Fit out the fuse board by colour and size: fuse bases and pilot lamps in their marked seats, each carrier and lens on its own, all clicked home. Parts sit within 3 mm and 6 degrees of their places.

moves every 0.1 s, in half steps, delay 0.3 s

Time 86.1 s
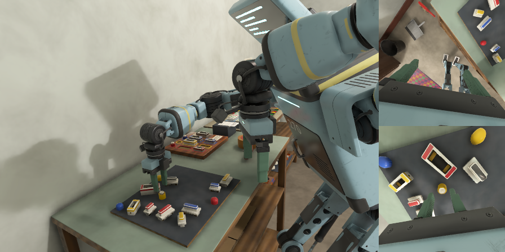C518 R462621447500600500556500583038e520558497 L534571377500600500497500600110e581492321

R500522500
R500522500
R500518500
R500512500
hold
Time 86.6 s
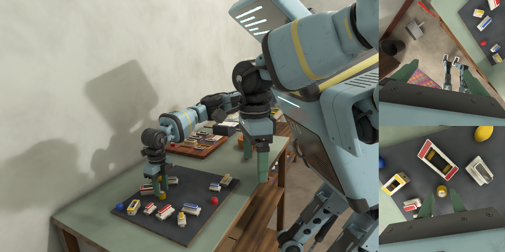C518 R463627447500600500556500583038e521561495 L534571377500600500497500600110e581492321

hold
R500500500500500500462
hold
hold
hold
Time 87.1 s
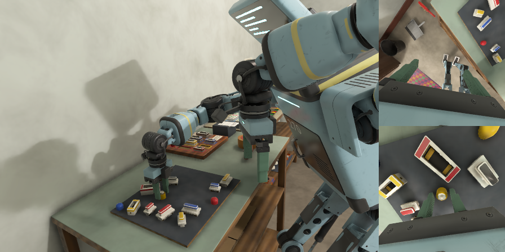C518 R463630447500600500556500583038e521562495 L534571377500600500497500600110e581492321

hold
hold
R500472500
R501444504
R499424518
R503422536
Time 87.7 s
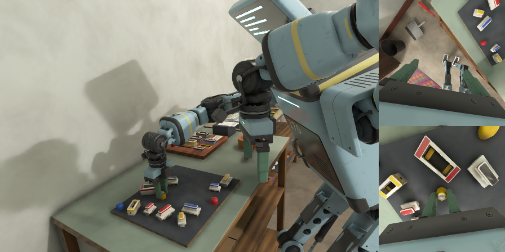C518 R463628447500600500556500583024e521561496 L534571377500600500497500600110e581492321

R505434568
R508456596
R509476612
R509488612
R511494612
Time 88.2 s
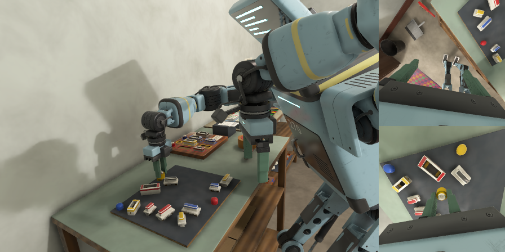C518 R463611457499600500556500583024e519553507 L534571377500600500497500600110e581492321

R511498612
R509500614
R509500614
R509500614
R509502612
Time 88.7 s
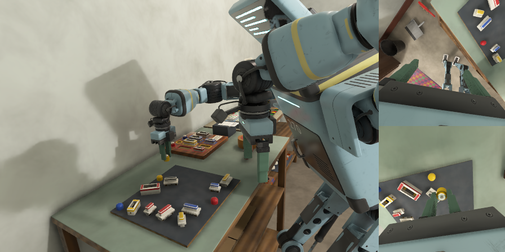C518 R467608491500600500556500583024e526551539 L534571377500600500497500600110e581492321

R509502612e538492560
R509500612
R509498612
R509500614
R507500615
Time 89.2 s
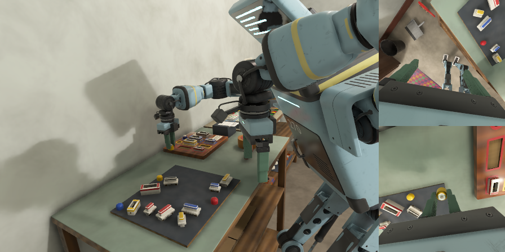C518 R469609518500600500556500583024e535550554 L534571377500600500497500600110e581492321

R507500615
R509502612
R509504614
R509510612
R508516608
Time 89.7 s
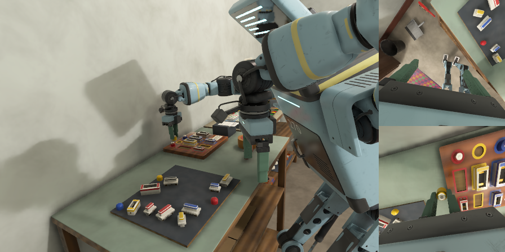C518 R472609552500600500556500583024e547550568 L534571377500600500497500600110e581492321

R508528596
R507540580
R503550548
R500552520
R501542504
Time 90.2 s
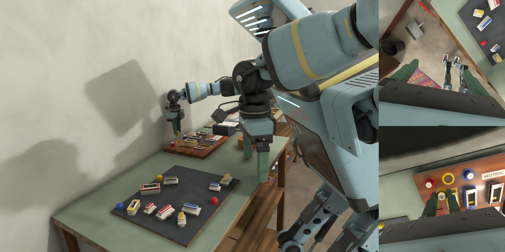C518 R475615579500600500556500583024e551553571 L534571377500600500497500600110e581492321

R502528502
R500516500
R500510498
hold
hold
